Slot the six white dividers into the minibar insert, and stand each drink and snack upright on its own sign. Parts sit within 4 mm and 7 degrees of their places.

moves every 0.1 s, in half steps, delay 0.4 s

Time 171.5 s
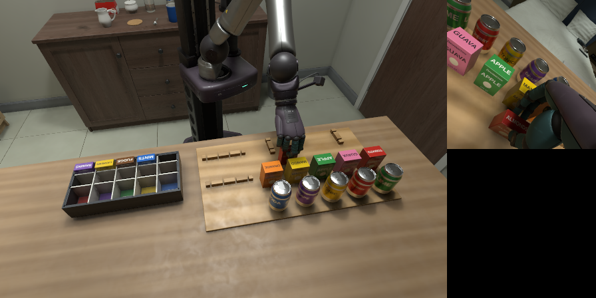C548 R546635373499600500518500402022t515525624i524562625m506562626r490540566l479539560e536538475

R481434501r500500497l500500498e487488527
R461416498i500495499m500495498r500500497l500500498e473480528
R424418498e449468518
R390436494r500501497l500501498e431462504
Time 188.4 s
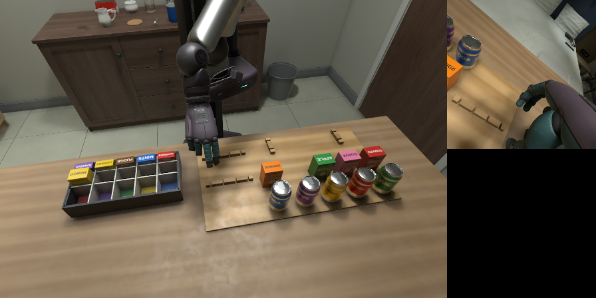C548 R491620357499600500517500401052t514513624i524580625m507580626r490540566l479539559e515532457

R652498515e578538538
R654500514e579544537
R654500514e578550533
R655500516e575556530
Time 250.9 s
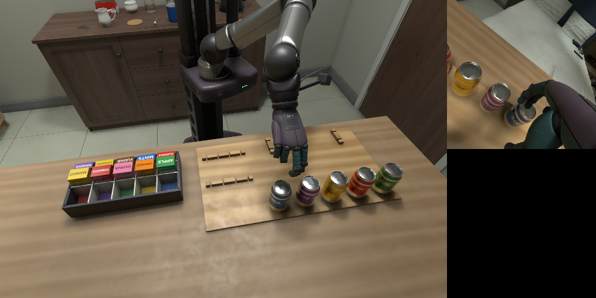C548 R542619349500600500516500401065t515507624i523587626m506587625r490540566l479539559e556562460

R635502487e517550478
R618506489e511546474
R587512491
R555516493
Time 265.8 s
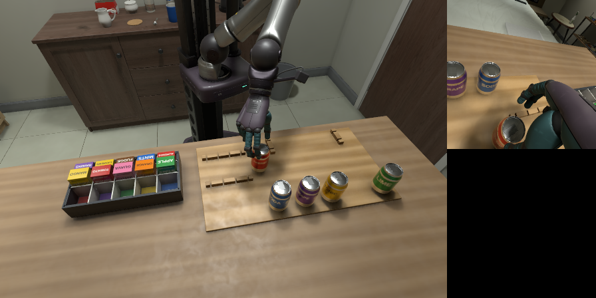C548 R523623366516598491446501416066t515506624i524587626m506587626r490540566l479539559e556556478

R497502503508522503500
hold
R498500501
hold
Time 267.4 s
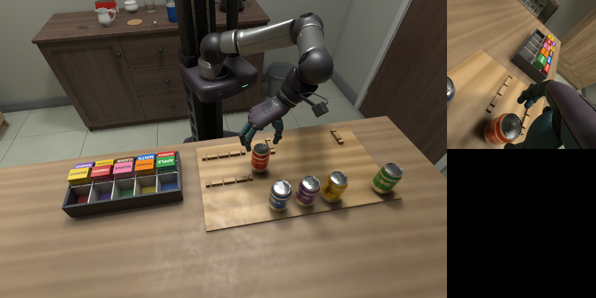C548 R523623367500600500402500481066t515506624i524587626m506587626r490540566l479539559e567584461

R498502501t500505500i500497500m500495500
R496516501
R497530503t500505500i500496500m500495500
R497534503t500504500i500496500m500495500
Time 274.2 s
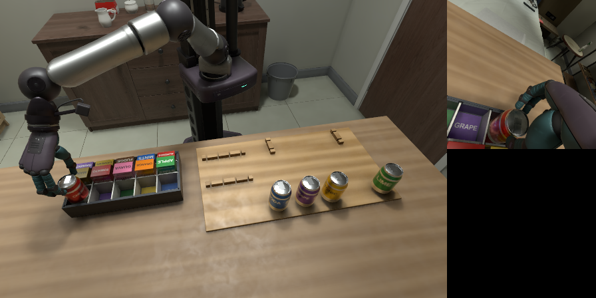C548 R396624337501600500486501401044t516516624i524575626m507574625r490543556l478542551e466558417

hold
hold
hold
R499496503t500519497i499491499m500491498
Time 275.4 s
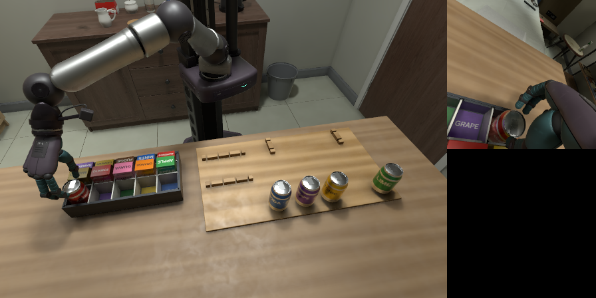C548 R396626337500600501486501401046t515515624i524576626m506575626r490543556l478542551e466559417

R655492505500490500500r500500504l500500503e595454544
R655496505500490500500r500500502l500500502e588460547
R655498505500490500500r500500502e582466549
R655498505500490500500e578472549
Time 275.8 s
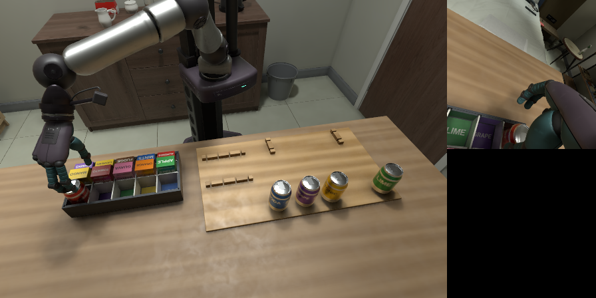C548 R411615337500600500487500401065t515506624i524587626m506587626r490542560l478540555e478550421

R655500505502488499500r500500501l501500501e573476548
R657498504501488497500r500499501e569480548
R655498505500488500500e564484548
R655498505500490500500r500499501l500499501e562490546
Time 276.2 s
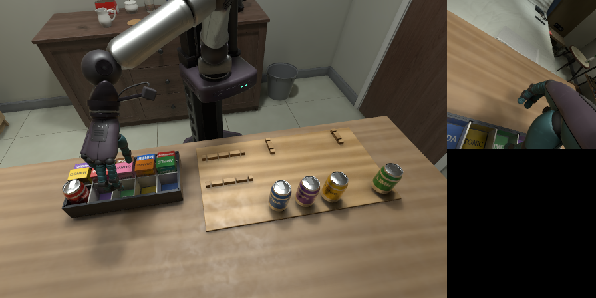C548 R438614337500600500493500400066t515506624i523587626m506587626r490541564l478540558e495543429

R655498505500490500500e560494543
R655500505500490500500e558500537
R654500503500488500500e556504533
R652500504500488500500e558510531
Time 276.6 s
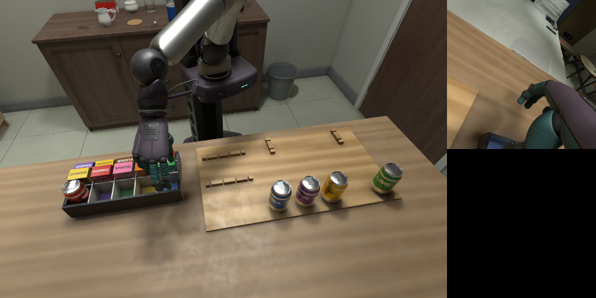C548 R466614337500600500500500400066t515506624i523587626m506587626r490540565l479540559e507539437

R654498503501488497500e558514526
R654498503499490498500
R654498503499490498500
R653502506500490500500
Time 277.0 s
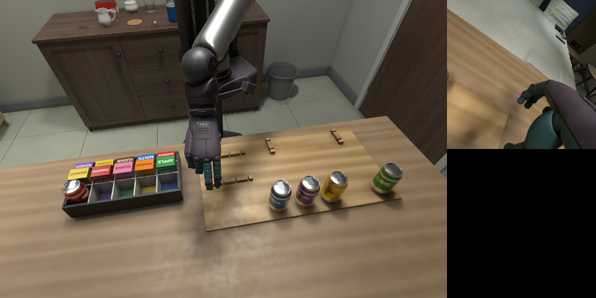C548 R493614338499600500506500400066t515506624i523587626m506587626r490540566l478539560e518538445

R650504505500490500500
R640516505e559540509
R622528503e557544503
R582538502e544538497
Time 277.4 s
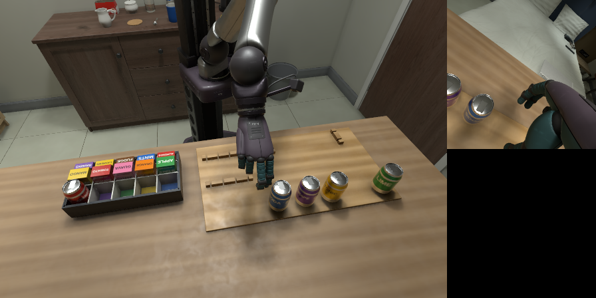C548 R521614338500600500512500401066t515506624i523587626m506587626r490540566l478539560e528541449

R546538501e526526494
R515526500e513514495
hold
hold
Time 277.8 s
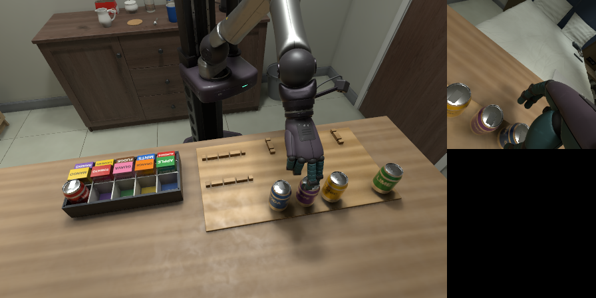C548 R546617338499600500517500401066t515506624i523587626m506587626r490540566l478539560e538547451

R498500501
hold
hold
hold
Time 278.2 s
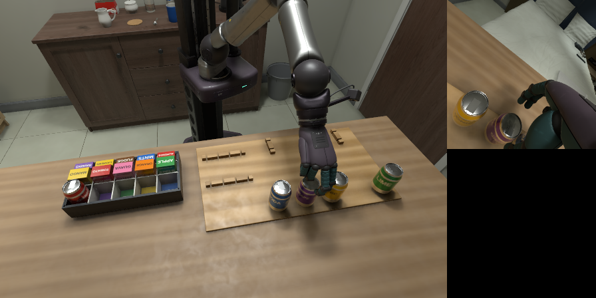C548 R552622338500600500517500401066t515506624i523587626m506587626r490540566l478539560e542551451

R496498500
R494498500
hold
R496500500
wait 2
R498498501
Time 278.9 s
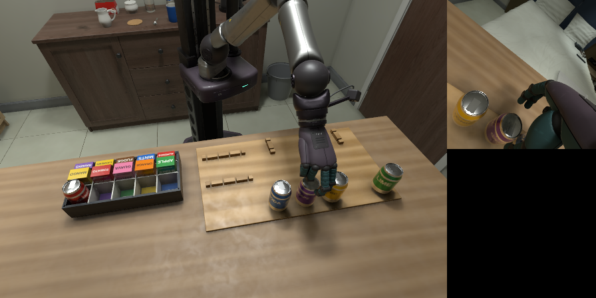C548 R552622338500600500517500401066t515506624i523587626m506587626r490540566l478539560e542551451

R498506501t500506500i500496500m500495500
R498522501500498500500
R498534501i500496500m500495500
R496532501t500504500i500496500m500495500
R496522501t500504500i500495500m500494500
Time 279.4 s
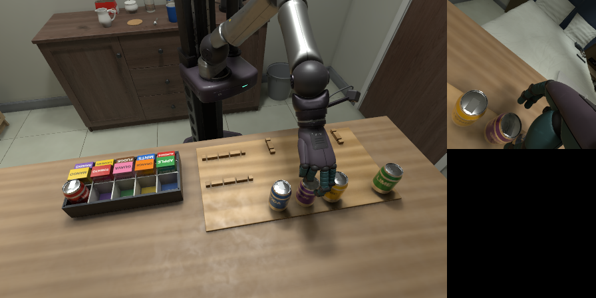C548 R552623338500600500517500401066t515506624i523587626m506587626r490540566l478539560e541551451

R496512501t500504500i500495500m500494499
Rt500504500i500495500m500494499
Rt500499500i500494500m500499500
Rt500503500i500498500m500498500
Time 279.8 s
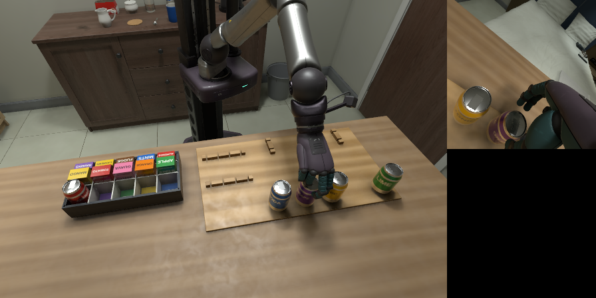C548 R552627338500600500518500402054t515512624i523582626m506581626r490540566l478539560e542551449

Rt500513499i500495499m500495499r500501498l501501498
Rt501522496i499492498m500491497r500500497
Rt501524495i499489498m500489497r500500497l501500497
R498490501t502524495i499487498m500487497r500500497l501500497
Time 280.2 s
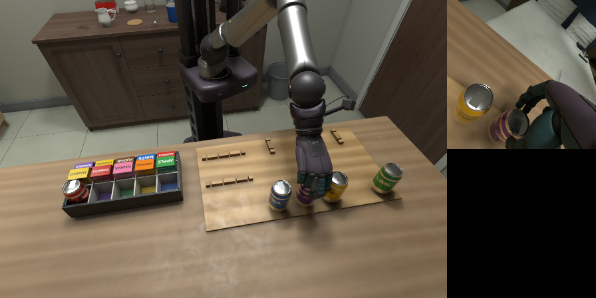C548 R552629338500600500518500402047t515514624i524576626m506576625r490540566l478539560e542552449

R498472501m500487496r500500497
R498442501r500500497l500500498
R496410500499500498500r500500497l500500498
R491382499e484478515
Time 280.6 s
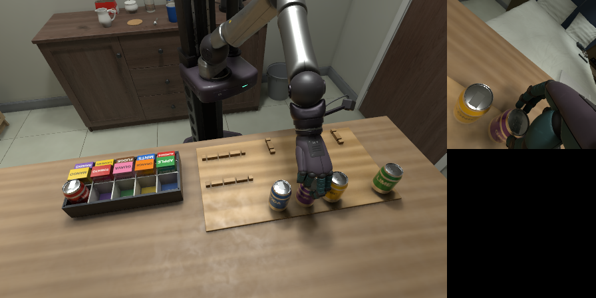C548 R552629338500600500518500402044t515517624i524576625m506576625r490540564l479539558e542552449

R483362500m500488497r500501497l500501498e479476513
R458374502
R416410501
R378452501r500501499l500501498
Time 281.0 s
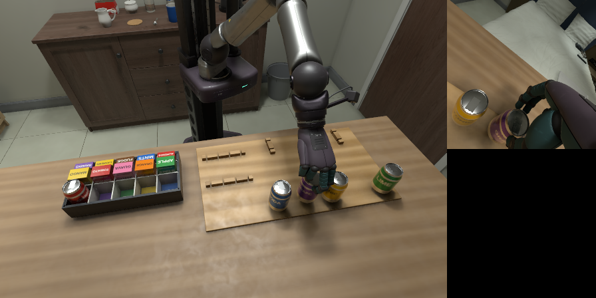C548 R552621338500600500518500402044t516517624i524575626m506575625r490540560l479539555e540550451

R354480502
R350492502e442468489
R348498503r499501499e445474485
R347500501e445480481
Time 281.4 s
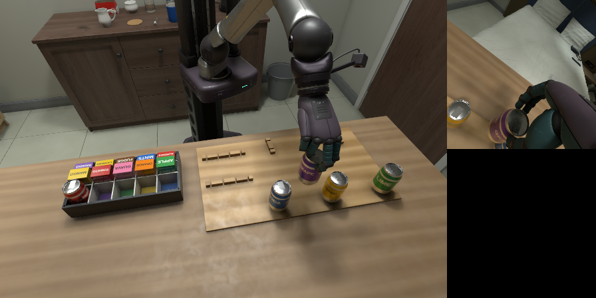C548 R546600338500600500518500402044t516517624i524575626m507575625r490541557l478540553e535544453

R346500503e441484476
R346498503e442488474
R348498503
R348496503
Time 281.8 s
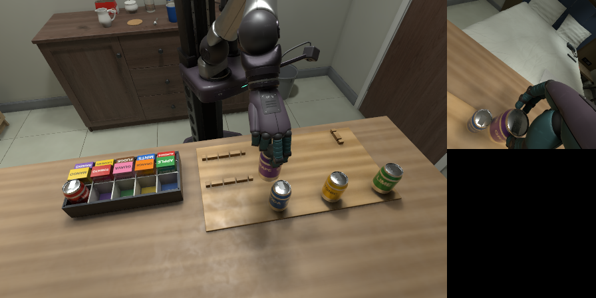C548 R520598338500600500518500402044t516517624i524575626m507575625r490542556l478541551e524538452

R348498503
R348498503
R348498503e439514451
R346498503e438520447
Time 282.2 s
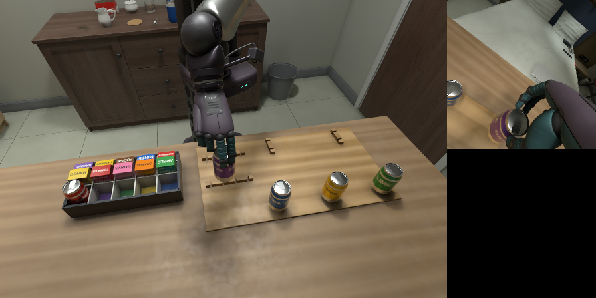C548 R493598338500600500518500402044t516517624i524575626m507575625r489542556l478541551e514535447

R348496503499500503500
R348498503
R348498503
R349504504
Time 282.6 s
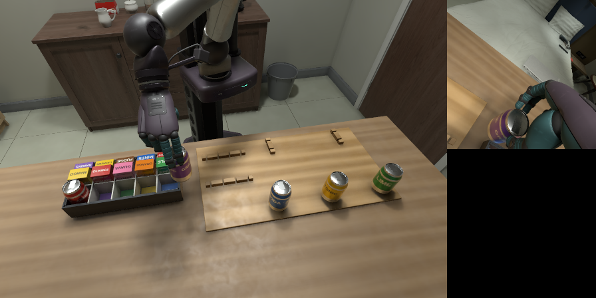C548 R466598339500600500518500402044t516517624i524575626m507575625r489542556l478541551e503536440

R351516504e405548450
R368536503e413550455
R396562503e429548462
R432572503t503524495r500501500e453536474
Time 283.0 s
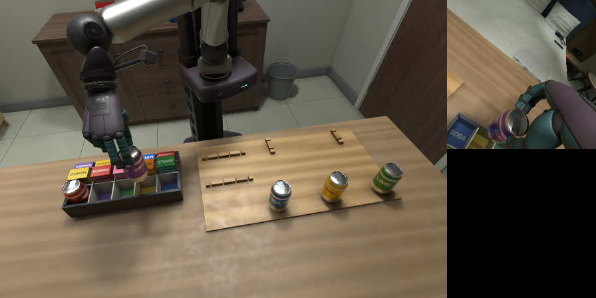C548 R439598339499600500518500402044t516517624i524575626m507575625r489542556l478541551e490540431

R465564503e475524482
R488542503
R499522503
hold
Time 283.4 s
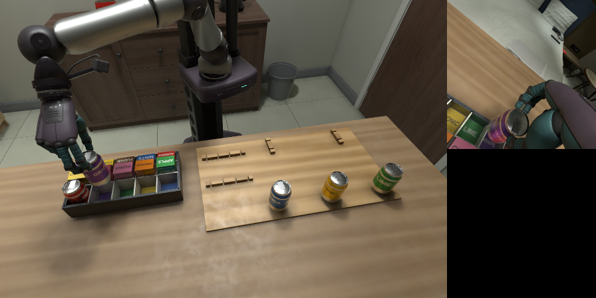C548 R416604339500600501518501402044t516517624i524575626m507575625r489542556l478541551e474549423

hold
R501496504
hold
R500500504
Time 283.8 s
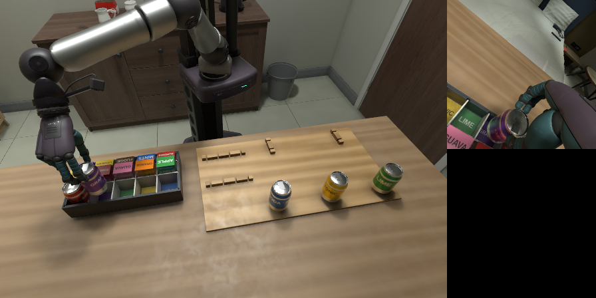C548 R411613339500600500518500402044t517516625i524575626m507575625r490543556l478541551e471552421

R500506504
R500514504
R501522504
R501536504
R501550504
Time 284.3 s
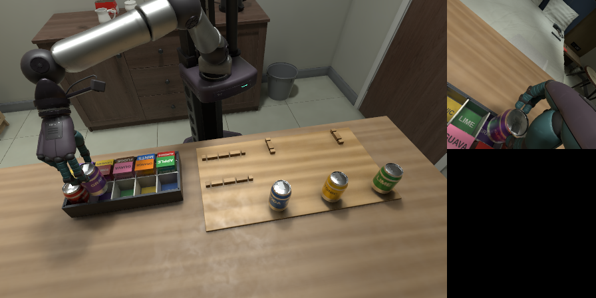C548 R411614339499600500518500402044t517516625i524575626m507575625r490543556l478541551e471552421

R501556504
R500550504
R501536504
R501520502
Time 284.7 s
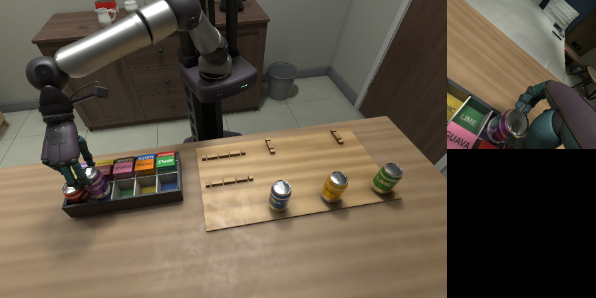C548 R411619340499600500518500402044t517516625i524575626m507575625r490543556l478541551e471553420

R501510502
hold
hold
hold
